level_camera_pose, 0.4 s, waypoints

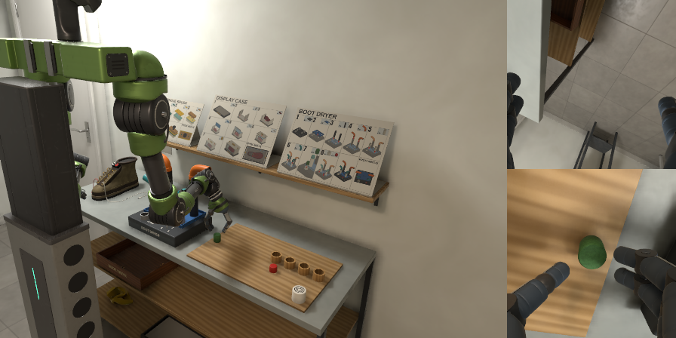R -131 823 1442, -4 100 1, -96 -4 27, 42, tips 0 -30 145, 12 29 146, -12 29 147. L -809 773 1515, -21 90 38, -35 29 -89, 126, tips 0 75 145, 12 -74 147, -12 -74 147. Base. Camera 1700, 1 35 94, 100 -4 0
R467706611496600501404496527042t500500500i500500500m500500500 L298693629479590538465529411126t500500500i500500500m500500500 B500500500

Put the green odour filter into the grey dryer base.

R467713611496600501404496526042
